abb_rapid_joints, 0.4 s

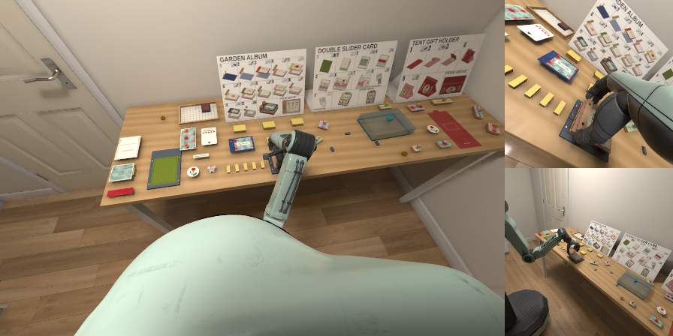R joints 42 14 120 19 -99 -23, 514 -275 62, 2 -1 -100, 98 -17 2, 78, tips 19 8 149, 31 105 150, 8 104 150, -13 52 67. Torso joints 553. Base. Head -19 58. Camera 96 -23 720, 51 -18 -84, -33 -94 0
MoveAbsJ [41.7,14.0,119.5,19.0,-99.3,-22.8], vmax, fine, tool0;
g_MoveTo 77.6;
Set_thumb [19.4,7.8,148.7];
Set_index [31.1,104.8,150.1];
Set_middle [8.1,104.1,149.7];
Set_ring [-13.3,52.0,67.0];
Set_torso [553.4];
Set_base [0.0,0.0,0.0];
Set_head [-19.2,57.6];

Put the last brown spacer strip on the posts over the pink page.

MoveAbsJ [41.6,13.7,119.2,18.9,-98.7,-23.0], vmax, fine, tool0;
g_MoveTo 62.5;
Set_thumb [19.6,15.0,148.8];
Set_index [30.7,101.7,150.1];
Set_middle [8.2,99.9,148.9];
Set_ring [-13.3,52.0,66.9];
